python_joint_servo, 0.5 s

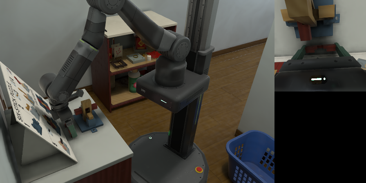R joints 9 60 78 2 52 5, 557 -141 17, -17 5 -98, 26 97 0, 99. Torso joints 481. Camera 960 600 738, -62 -56 -55, -68 73 3
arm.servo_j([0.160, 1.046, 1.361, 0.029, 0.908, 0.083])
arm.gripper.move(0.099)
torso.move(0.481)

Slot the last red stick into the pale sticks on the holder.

arm.servo_j([0.170, 0.866, 1.362, 0.055, 1.080, 0.226])
arm.gripper.move(0.089)
